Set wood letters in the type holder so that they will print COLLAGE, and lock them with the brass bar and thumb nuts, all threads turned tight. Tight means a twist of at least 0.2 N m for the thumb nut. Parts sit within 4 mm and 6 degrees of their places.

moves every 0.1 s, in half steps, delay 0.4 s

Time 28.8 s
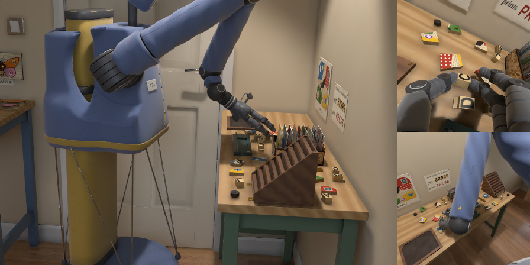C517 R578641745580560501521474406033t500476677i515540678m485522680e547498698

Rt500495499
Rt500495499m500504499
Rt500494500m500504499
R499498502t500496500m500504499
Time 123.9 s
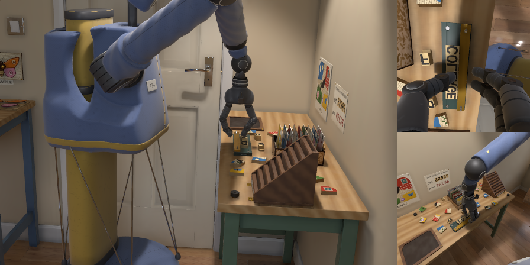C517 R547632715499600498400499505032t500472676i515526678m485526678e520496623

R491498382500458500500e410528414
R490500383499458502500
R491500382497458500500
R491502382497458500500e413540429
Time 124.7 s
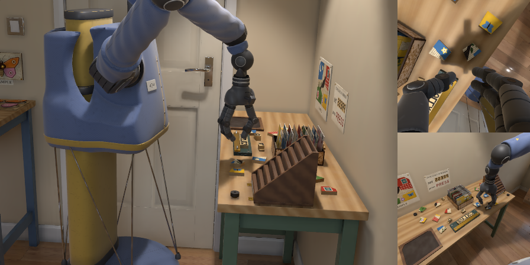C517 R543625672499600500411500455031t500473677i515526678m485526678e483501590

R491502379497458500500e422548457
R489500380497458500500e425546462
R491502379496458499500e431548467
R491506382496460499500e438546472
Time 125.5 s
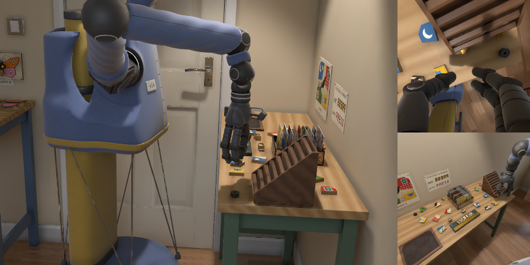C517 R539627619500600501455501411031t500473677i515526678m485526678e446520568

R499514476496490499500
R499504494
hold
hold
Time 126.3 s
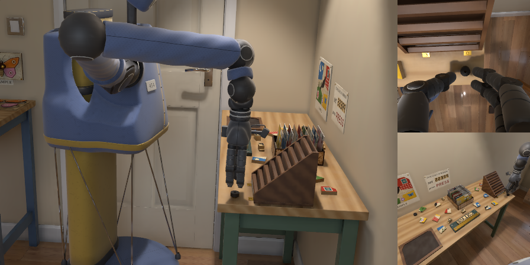C517 R538633593500600501484501401031t500473677i515526678m485526678e435531563

hold
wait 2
R497520503
R496542502
R496546502500500503500
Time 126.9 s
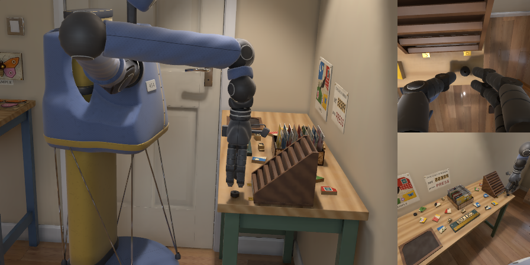C517 R538633593500600500484500401031t500473677i515526678m485526678e435530563

R497536503
R499518504
hold
hold
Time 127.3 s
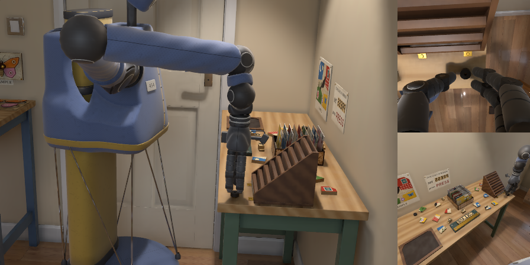C517 R538639593500600500484500401031t500473677i515526678m485526678e436532562

R499496502
R499498502
R499500502e496500499
R499502502
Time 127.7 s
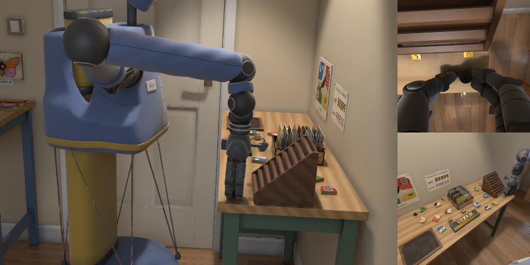C517 R537643593499600501484500401031t500473677i515526678m485526678e437534562

R499496502
hold
hold
hold
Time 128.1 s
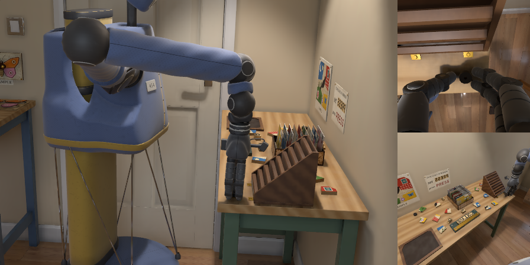C517 R538643593499600501484500401031t500473677i515526678m485526678e437534562

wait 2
Rt500503500i500497500m500497500
Rt500505500i500495500m500494500
Rt500505500i500495500
Rt500505500i500495500m500494500
Rt500505500i500495500m500494500
Rt500502500i500495500m500494500
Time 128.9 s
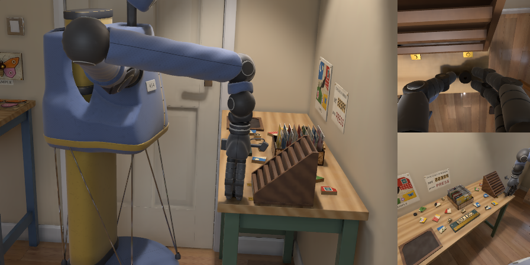C517 R537643593499600500484500401030t500473677i515525678m485526678e437534562

Rt500502499i500498499m500498499
R500498503t500507497i500496498m500496498
Rt500512496i500493497m500493497
Rt500512496i500492497m500492497
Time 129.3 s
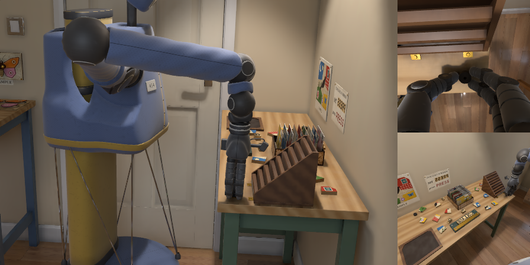C517 R537643593499600500484500401019t500479677i515520678m485519679e437534562

Rt500511496i500491497m500491497
R497496503t500508497i500493498m500492497
Rt500507497i500494498m500493497
hold
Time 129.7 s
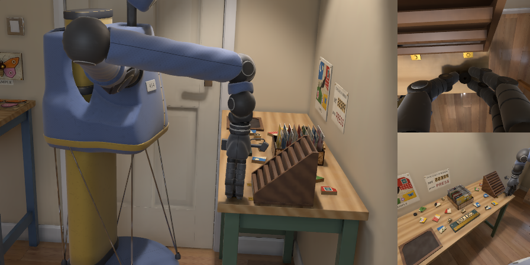C517 R538643593499600500484500401016t500480676i515519678m485518678e438533562

hold
R500472503
R500446510498498499500
R501430540500486497500
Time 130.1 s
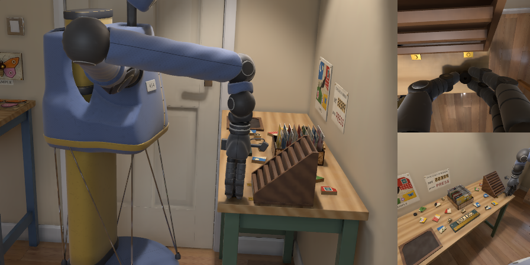C517 R537643593499600500484500401015t500481676i515519678m485518678e437533562

R504428571500472500500
R507444596500462500500m500493498e534446522
R509464613500454500500t500509497i500493498m500492498
R508480620502450501500t500510496i500492497m500491497
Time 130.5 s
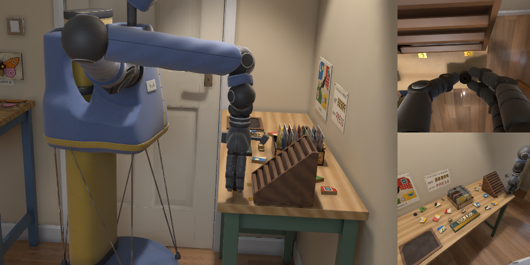C517 R538636595500600500486500401015t500481676i515519678m485518678e436532563

R508490623502450501500t500511496i500491497
R508494623502452501500e567456532
R510496624503450500500e569454536
R510496624503450500500e572460538
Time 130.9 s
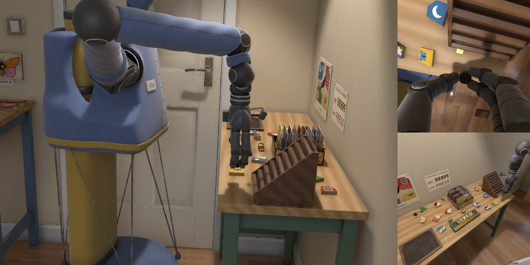C517 R539626616500600499516499401015t500481676i515518678m485518678e443521567

R508496626503450500500e577464542
R508498626503450500500e579464549
R508498623503450500500e581466553
R510500624503450500500e584470558
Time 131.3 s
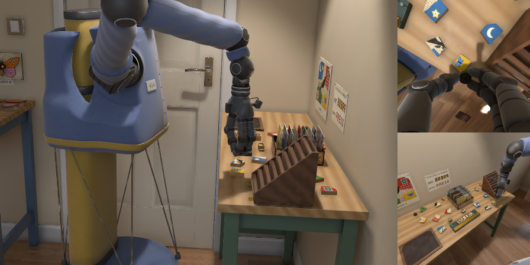C517 R541625641500600499550499414015t500481676i515518678m485518678e459510575

R508504623503450500500e587474564
R509512616503454500500e586484562
R506520603503460500500e582494557
R502530567503474500500e560510534
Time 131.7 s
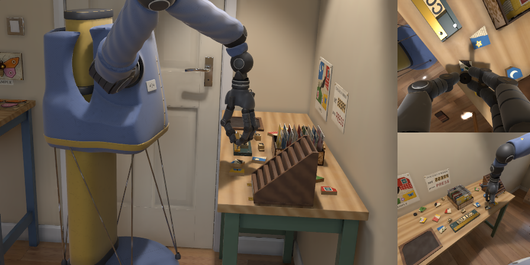C517 R543625668500600499578499438015t500481676i515518678m485518678e477500587

R500534531503488500500
R500522510
hold
hold
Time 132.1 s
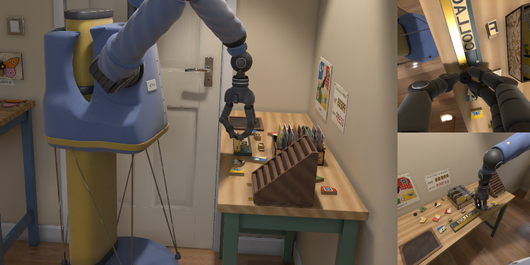C517 R545629690500600499594499465015t500481676i515518678m485518678e497494603

hold
hold
R499504502
R499508502500498500500
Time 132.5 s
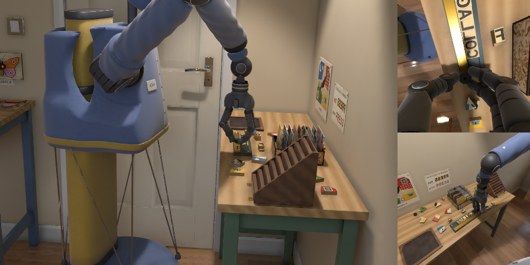C517 R545633692500600500595500468015t500481676i515518678m485518678e502496605

R497510503
R497510503
R497508503
R499508502
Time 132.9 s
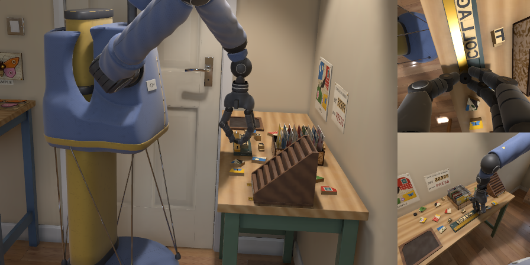C517 R545634692500600500595500468015t500481676i515518678m485518678e503497605

R500508503t500509497i500493498
R500508503t500507498i500495499m500493498
R499506502
R499498502t500509497i500495498m500493498
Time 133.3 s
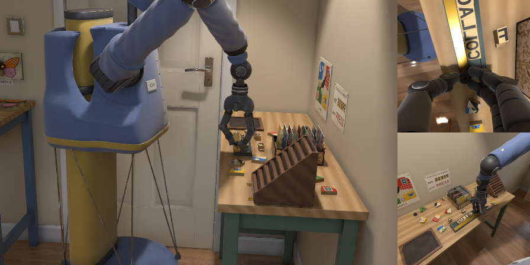C517 R545636692500600500595500469015t500481676i515518678m485518678e504498605

Ri500494498
hold
Rm500492497
hold
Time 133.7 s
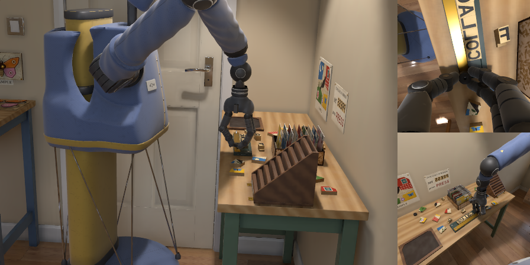C517 R545637692500600500595500469015t500480676i515518678m485518678e505499605

hold
R500502503499500502500
R500504503t500511496i500493498m500491497
R500504503
R499504502
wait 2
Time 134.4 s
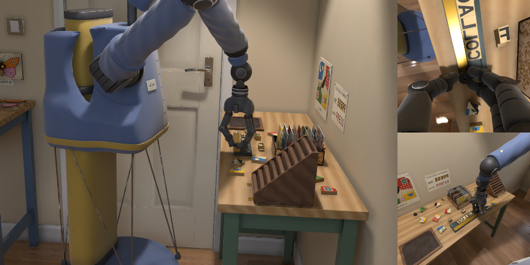C517 R545637692500600500595500469015t500480676i515517677m485517678e505499605

R499498502
hold
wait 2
R499498502
hold
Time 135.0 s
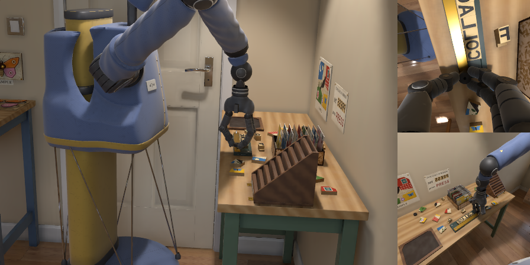C517 R545637692499600500595500469015t500480676i515517678m485517678e505499605

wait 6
R499500502500508500500
R500504503500518500500
R500502503500536500500m500492498
R502502501500556500500e503508497
R502502501498578499500
R502500501498592499500t500510496i500495498m500494498
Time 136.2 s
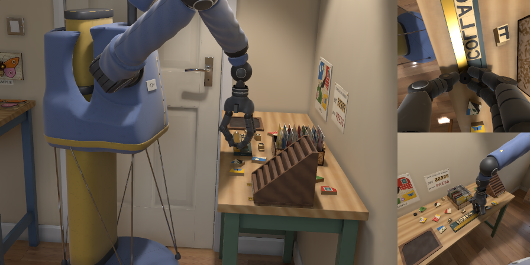C517 R545637692499600500594500465015t500480676i515517678m485517678e505500605

R502500501500596500500e501512496
R502500501500598500500t500510497i500496499
R503500503500600500500t500511496i500496498e502510494
R503500503498598499500t500513495i500495498m500493497
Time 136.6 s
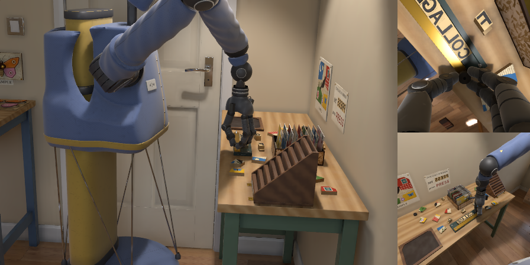C517 R545637692500600499568500427015t500480676i515517678m485517678e506500605

R502500501498598499500t500512496e502510494
R503500500498598499500t500513495i500494498m500492497
R503500500500598500500t500515494i500492497m500490496e498510493
R503500500500598500500i500491497
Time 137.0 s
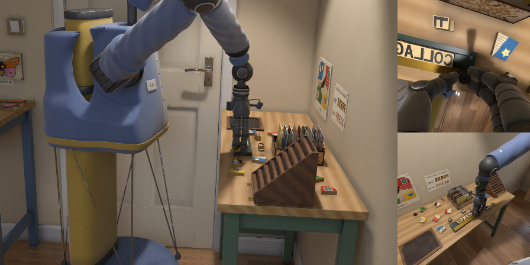C517 R546637692499600500502500400015t500480676i515517677m485517678e506502604

R501500498498598499500m500489496
R501500498498600499500t500515494e501510493
R501498498498598499500
R501498498498598499500m500488496e499510492
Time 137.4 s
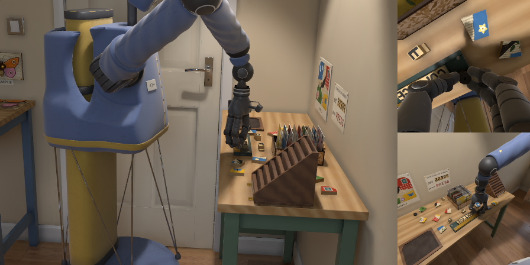C517 R546637692499600500436499423014t500481676i515517677m485517678e507503603

R501500498500598500500
R498498499500598500500e496510492
R498498499498598499500t500513495m500488496
R498500499498598499500e499508494
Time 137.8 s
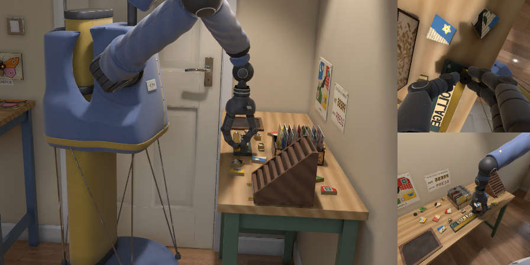C517 R546637692499600500401499485014t500481676i515517677m485518678e507504603

R498498499498600499500
R498498499498600499500t500512495i500492497m500489496e499508494
R499500502500598500500t500511496
R499498502500598500500e498510493
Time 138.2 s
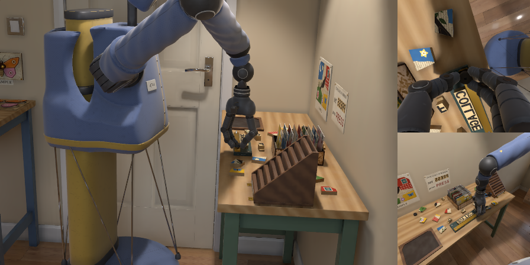C517 R546637691499600500416500555014t500481676i515517678m485518678e507506601

R499498502498600499500
R499498502498598499500e499508494
R499498502500598500500
R499498502500600500500e498508496
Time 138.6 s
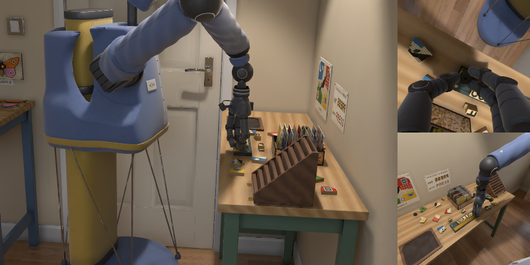C517 R546637691499600500474500596014t500482676i515518678m485518678e507507600

R500498503498598499500
R500498503498598499500e503508497
R500498503500598500500m500490497
R500498503500590500500e499508494
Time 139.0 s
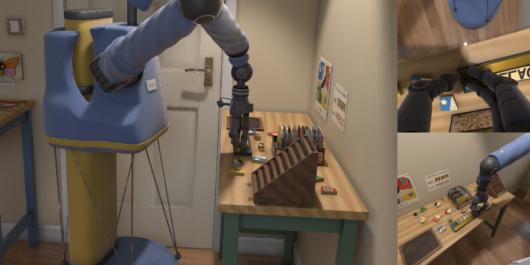C517 R545637691499600500545500589014t500481676i515518677m485518678e507508599

R502498501500568500500
R502498501498544499500i500493498m500492498
R502498501498520499500t500511496m500492497
Ri500494498
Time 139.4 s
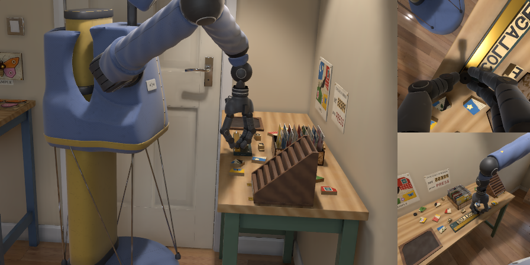C517 R545637692499600500592501538014t500481676i515517677m485517678e507509599

Rt500510496m500493497
Ri500495498m500494498
R499498502
hold
